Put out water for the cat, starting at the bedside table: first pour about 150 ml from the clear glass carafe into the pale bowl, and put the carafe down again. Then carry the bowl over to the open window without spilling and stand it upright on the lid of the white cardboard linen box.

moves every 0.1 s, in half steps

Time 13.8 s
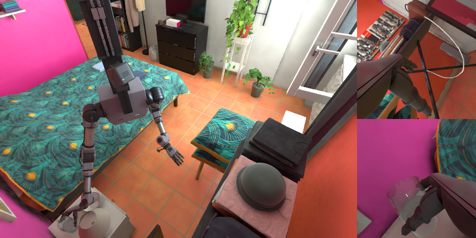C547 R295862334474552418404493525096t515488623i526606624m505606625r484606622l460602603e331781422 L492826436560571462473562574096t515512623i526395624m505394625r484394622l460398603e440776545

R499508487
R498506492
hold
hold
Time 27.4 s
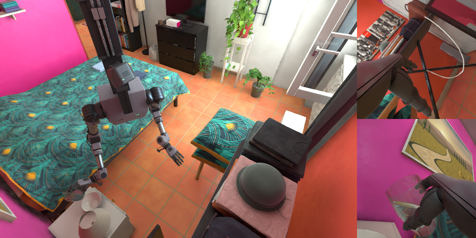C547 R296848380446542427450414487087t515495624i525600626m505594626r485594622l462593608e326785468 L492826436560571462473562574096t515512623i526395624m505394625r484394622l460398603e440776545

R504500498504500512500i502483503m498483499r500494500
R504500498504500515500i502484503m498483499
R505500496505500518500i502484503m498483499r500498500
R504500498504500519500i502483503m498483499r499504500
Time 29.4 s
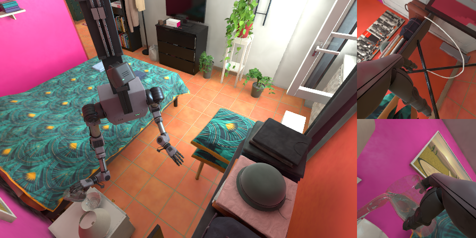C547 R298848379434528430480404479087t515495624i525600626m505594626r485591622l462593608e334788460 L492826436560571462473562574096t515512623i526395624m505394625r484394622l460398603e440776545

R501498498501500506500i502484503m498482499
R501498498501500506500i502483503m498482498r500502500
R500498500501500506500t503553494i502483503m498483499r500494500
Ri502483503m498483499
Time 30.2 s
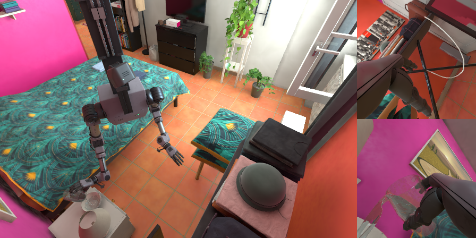C547 R298847379435530430477405480087t514495624i525601626m505595626r485594622l462593608e333788461 L492826436560571462473562574096t515512623i526395624m505394625r484394622l460398603e440776545

R492494502492500468500i502483503m498482498r500494500
R492494502492500466500i502483503m498482499r500496500
R492492502492500466500i502484503m498482499r500503500
R492494502492500468500t505553494i502484503m498482499
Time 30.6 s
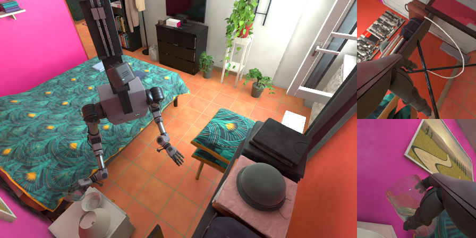C547 R297847379444541428454412486087t514496624i525600626m505595626r485593622l462593608e327786467 L492826436560571462473562574096t515512623i526395624m505394625r484394622l460398603e440776545

R492494502493500471500i502484503m498482498r499500500
R490494501494500477500i502483503m498482498r500493500
R486494503494500477500i502483503m498482499
R481494504494500477500i502483503m498482499r500502500
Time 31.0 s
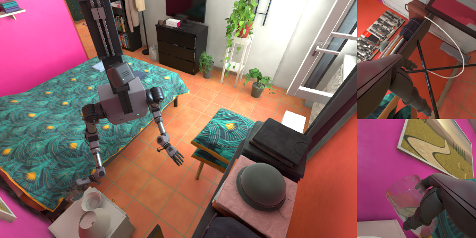C547 R295846380452547426438422490086t515495624i525599626m505594626r485591622l462593608e321783470 L492826436560571462473562574096t515512623i526395624m505394625r484394622l460398603e440776545

R474494507496498478500i502484503m498482499r499504500
R471496504496500478500i502484503m498482499r500503500
R468496498493502478500i502484503m498482499r500495500
R473498487493502478500i502483503m498482498r500493500
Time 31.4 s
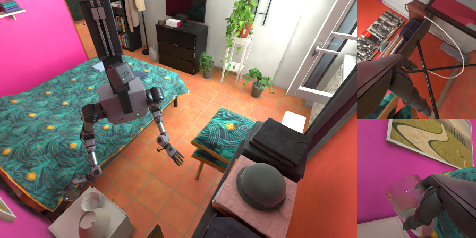C547 R289846380460551424426433494087t515496624i525600626m505595626r485592622l462593608e314779471 L492826436560571462473562574096t515512623i526395624m505394625r484394622l460398603e440776545

R484500470493504478500i502483503m498482498r500497500
R493502457491506477500i502483503m498482498r500503500
R502504443491508477500i502484503m498482499
R507506435491510477500i502484503m498482499r500499500
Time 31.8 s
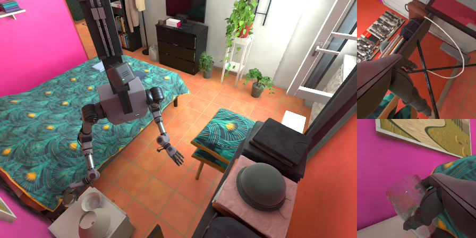C547 R288847371465552422416446501087t514496624i525600626m505595626r485594622l462593608e311779465 L492826436560571462473562574096t515512623i526395624m505394625r484394622l460398603e440776545

R510506432491510477500i502484503m498482499r500494500
R510508432491510477500i502483503m498482499r500495500
R510508435491510477500i502483503m498481498r500501500
R510506435491510477500i502483503m498481498r499503500
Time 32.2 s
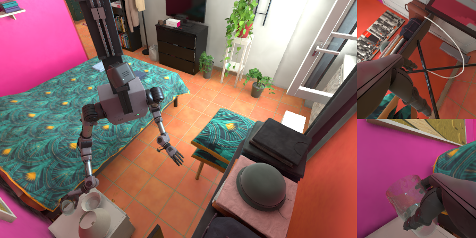C547 R290849357468552421409461511086t514496624i525600626m505595626r485593622l462593608e314781453 L492826436560571462473562574096t515512623i526395624m505394625r484394622l460398603e440776545

R510506432492510476500i502484503m498481498r500501500
R510506432492510476500i502484503m498481499r500495500
R508506433491510477500t506552494i502483503m498481499r500493500
R509508436493508478500i502483503m498481498r500499500
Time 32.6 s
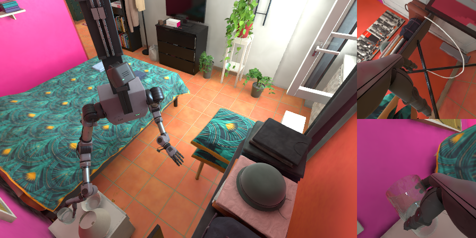C547 R292851343472552420404478519087t514496624i525600626m505595626r485592621l462593608e318782440 L492826436560571462473562574096t515512623i526395624m505394625r484394622l460398603e440776545

R510510439493508478500t507552494i502483503m498481498r499502500
R508514445493508481500i502483503m498481498
R505520460494506487500i502483503m498481499r500498501
R503528473497504491500i502483503m498481499r500495501
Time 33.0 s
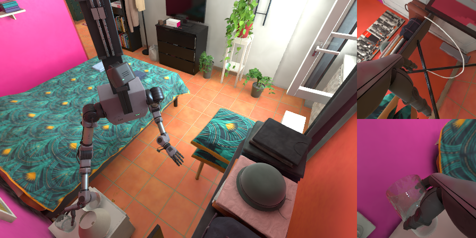C547 R294855333474552419403491525086t514496624i525600626m505595626r485593622l462593608e324781428 L492826436560571462473562574096t515512623i526395624m505394625r484394622l460398603e440776545

R502532487i502483503m498481499r500495500
R501532496i502483503m498481499
R500526500500500500500i502483503m498481499r500499500
R500518500i502483503m498481499r500502500
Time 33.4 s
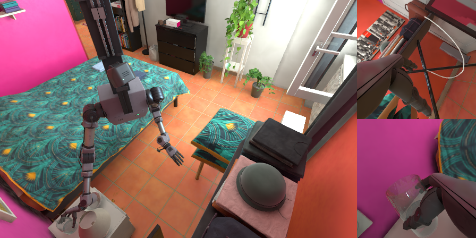C547 R294862332475552418403492525086t515496624i525600626m505595626r485592622l462593608e331780420 L492826436560571462473562574096t515512623i526395624m505394625r484394622l460398603e440776545

R500512500i502483503m498481499r500501500
Ri502483503m498481499r500496500
Ri502483503m498481499r500494500
Ri502483503m498480498r500498500
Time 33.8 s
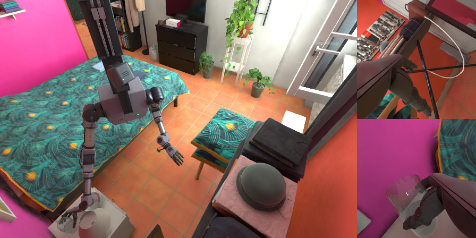C547 R294863332475552418403492525086t515496625i525600626m505595626r485592622l462593608e334780418 L492826436560571462473562574096t515512623i526395624m505394625r484394622l460398603e440776545

Ri502483503m498480498r500502500
Ri502483503m498480499
Ri502483503m498481499r500498500
Ri502483503m498481499r500494500
